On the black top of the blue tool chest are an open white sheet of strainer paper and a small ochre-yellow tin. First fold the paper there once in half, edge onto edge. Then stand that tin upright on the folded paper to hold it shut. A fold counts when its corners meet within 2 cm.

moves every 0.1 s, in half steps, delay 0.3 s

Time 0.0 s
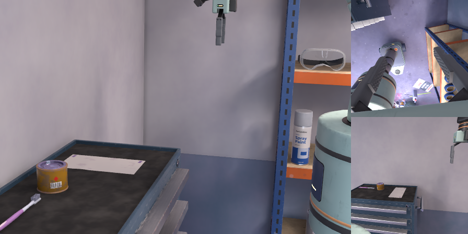C513 R534533635500600500521500598080e580437561

hold
R492504490500494500500
R477512477500486500500
R458524458500476500500
R442534440500466500500
R429542426500458500500
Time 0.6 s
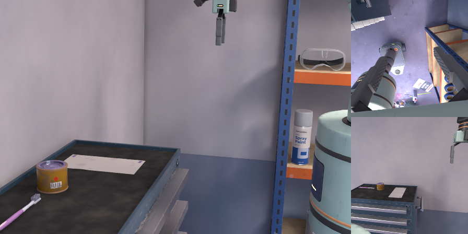C513 R534533635500600500520500598080e580437561

R422546419500454500500
R417550416500452500500
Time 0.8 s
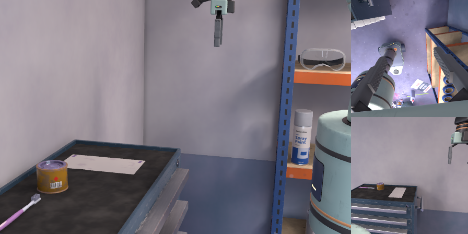C513 R532534633500600500515500599080e579437560

R415550415500450500500
R414550412500450500500
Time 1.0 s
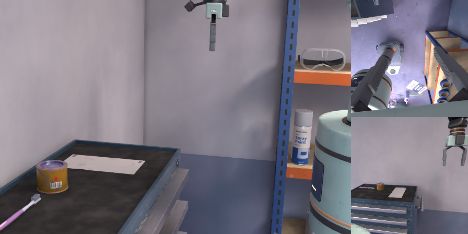C513 R526538627500600500505500600080e577437559

R414550412500450500500
R416550413500450500500
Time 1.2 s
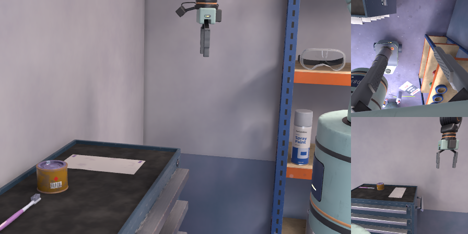C513 R522540622500600500495500600080e575438558

R415550415500450500500
R415548415499450502500
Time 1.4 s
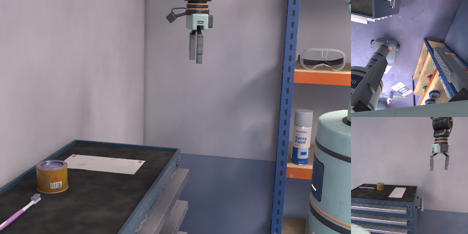C513 R513545614500600500478500598080e572439557

R416550413499450502500
R416550413499450502500
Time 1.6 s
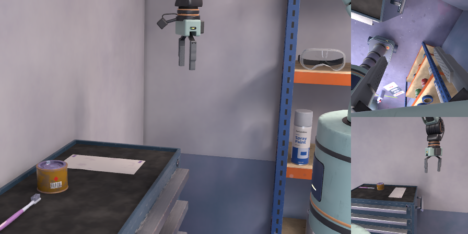C513 R507550607501600500465500594080e569440556

R414552412500450500500
R413552414500450500500
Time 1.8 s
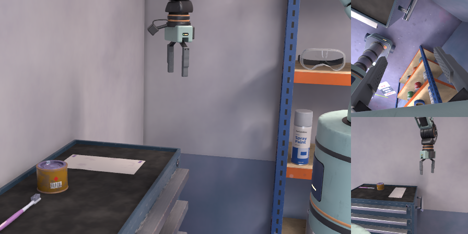C513 R500553601501600500453500588080e565442555

R413556411500450500500
R413560411500452500500
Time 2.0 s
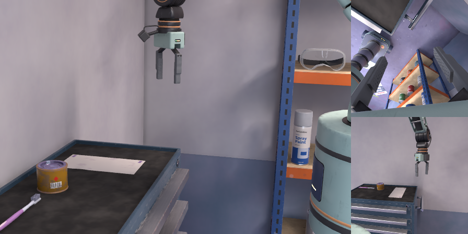C513 R493557594500600500441500581080e561445555

R413564411499452502500
R411568410499454502500
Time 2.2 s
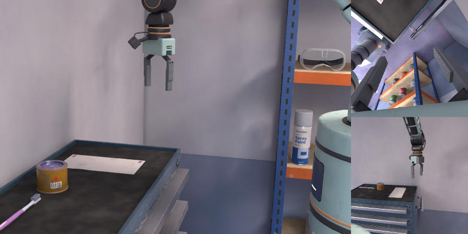C513 R486562587501600500431500572080e557448554

R413570411501454503500
R416572413502456501500
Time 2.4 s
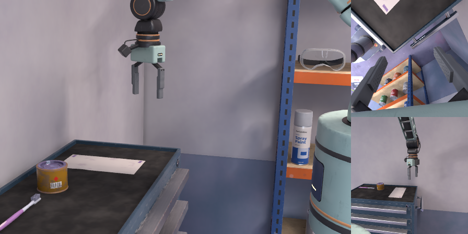C513 R481565582501600500423501564080e552452553

R418572417502458501500
R427564425500464500500
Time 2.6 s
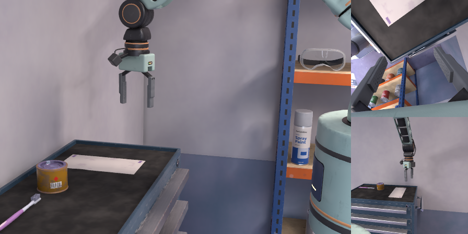C513 R472571573501600500414501551080e546457552

R438554437499470502500
R458538455499478502500
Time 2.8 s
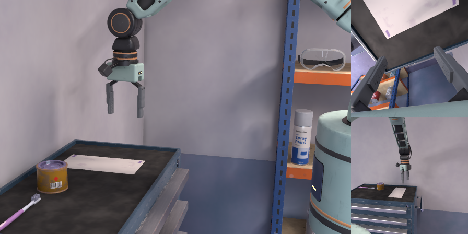C513 R466577566500600500408500540080e541462550

hold
hold
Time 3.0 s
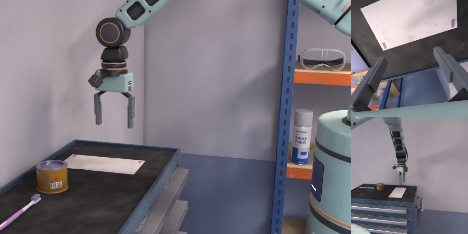C513 R459583560501600500405500530080e536468548

hold
hold
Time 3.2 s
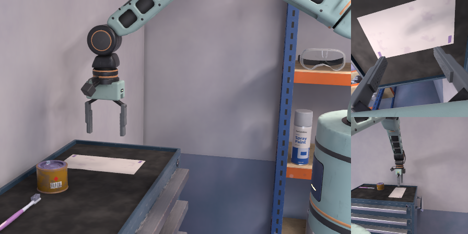C513 R456586557501600500403501525080e533473547

hold
R499500497
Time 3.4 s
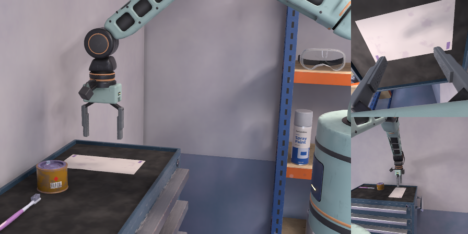C513 R454588555500600500402500521080e532474547

hold
R501504498
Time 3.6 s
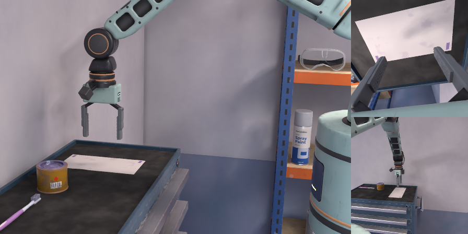C513 R454588555500600500402500521080e532474547

R500520493
R501540488
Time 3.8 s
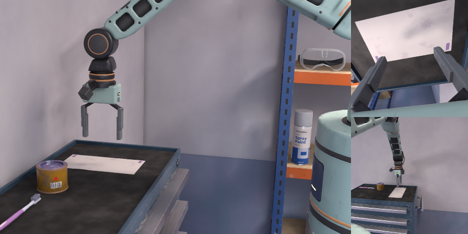C513 R454588555500600500402500521080e532474547

R499558483
R498566482
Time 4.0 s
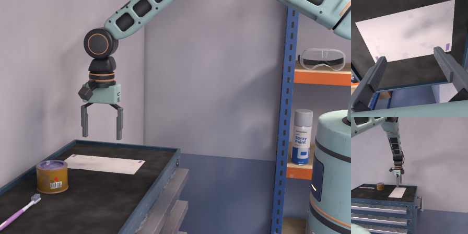C513 R454588554500600500402500521080e531474547

R497562486
R499554490
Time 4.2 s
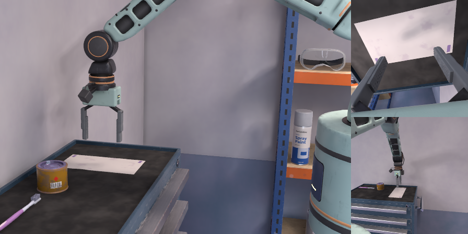C513 R454590554500600500402500521080e531475546

R501540496
R501530498
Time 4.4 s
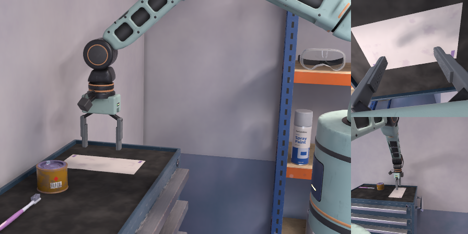C513 R454595552500600500402500521080e529478546

R502522501
R502520501
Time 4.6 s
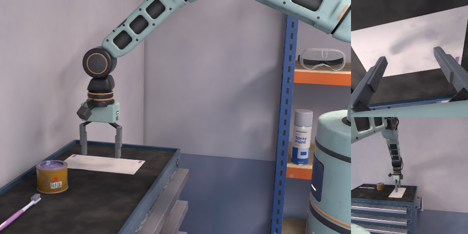C513 R453600551500600500402500521080e527481546

R503514499
hold
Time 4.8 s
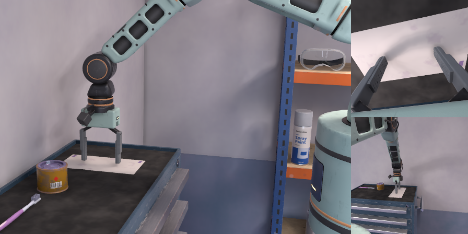C513 R453603551500600500402500521080e527483546

R501512498
R500512500
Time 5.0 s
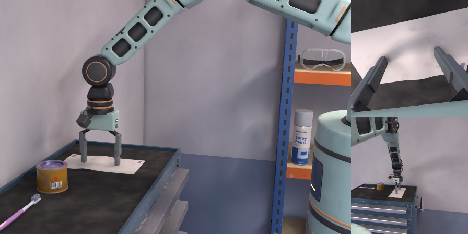C513 R453604551500600500402500521079e526484546

hold
hold
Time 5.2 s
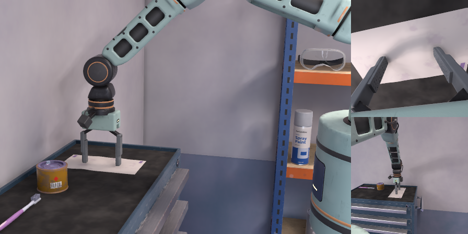C513 R454604551500600500402500521079e527484545

R499512502500500500497
hold
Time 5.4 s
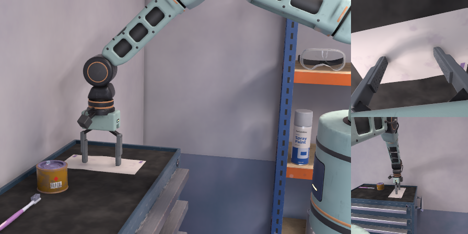C513 R454604551500600500402500521079e526484545

R500514500500500500490
hold
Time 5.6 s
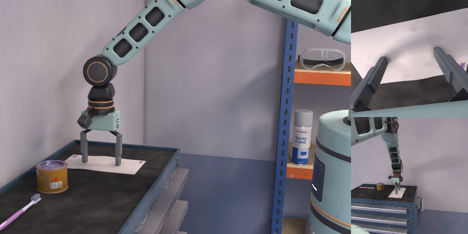C513 R454604551500600500402500521079e526484546

R503510499500500500495
R503512499
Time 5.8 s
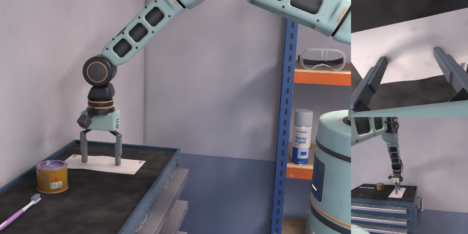C513 R453604551500600500402500521079e526484546

R503510499500500500494
R503512499
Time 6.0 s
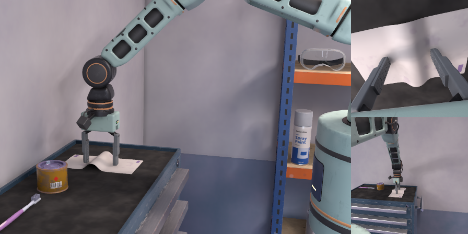C513 R453605551500600500402500521068e526485546

R502510501500500500494
R502512501
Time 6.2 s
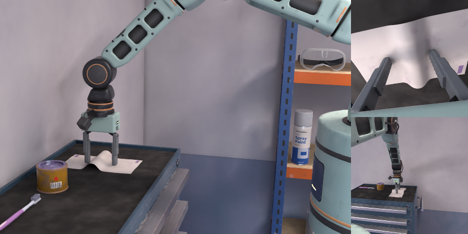C513 R453605551500600500402500521062e526485546

R500510500500500500495
R500512500
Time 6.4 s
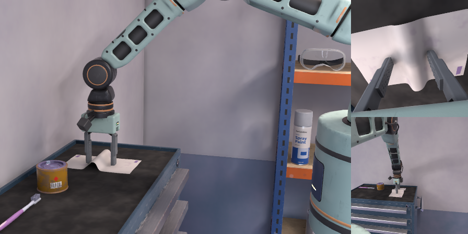C513 R453606551500600500402500521055e526485546

R500510500500500500494
R500512500
